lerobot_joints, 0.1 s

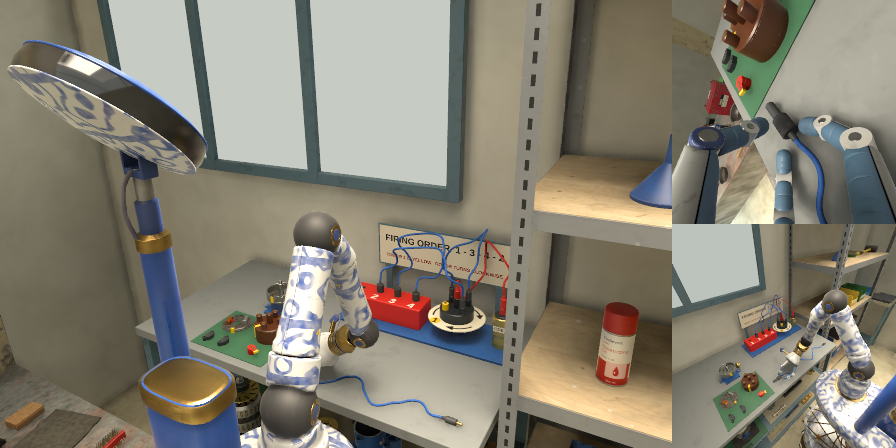R joints -14 27 -12 136 84 60 20, 377 221 28, 1 81 -58, -1 -58 -81, 36, tips 0 -26 147, 22 13 147, -23 13 147. Torso joints 479. Base. Camera -582 -553 879, 78 52 -36, 53 -84 -5
{"j1.pos": -14.3, "j2.pos": 27.4, "j3.pos": -12.4, "j4.pos": 136.2, "j5.pos": 84.3, "j6.pos": 60.4, "j7.pos": 20.1, "grip.pos": 25, "thumb_x.pos": 0.0, "thumb_y.pos": -26.1, "thumb_z.pos": 146.5, "index_x.pos": 22.5, "index_y.pos": 12.8, "index_z.pos": 146.8, "middle_x.pos": -22.6, "middle_y.pos": 13.0, "middle_z.pos": 146.8, "t1.pos": 479.3, "forward.pos": 0.0, "left.pos": 0.0, "turn_left.pos": 0.0}

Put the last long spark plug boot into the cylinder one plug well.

{"j1.pos": -15.0, "j2.pos": 28.5, "j3.pos": -11.5, "j4.pos": 135.9, "j5.pos": 86.4, "j6.pos": 59.6, "j7.pos": 19.1, "grip.pos": 25, "thumb_x.pos": 0.0, "thumb_y.pos": -26.2, "thumb_z.pos": 146.5, "index_x.pos": 22.6, "index_y.pos": 12.9, "index_z.pos": 146.8, "middle_x.pos": -22.7, "middle_y.pos": 13.0, "middle_z.pos": 146.8, "t1.pos": 479.3, "forward.pos": 0.0, "left.pos": -0.1, "turn_left.pos": 0.0}
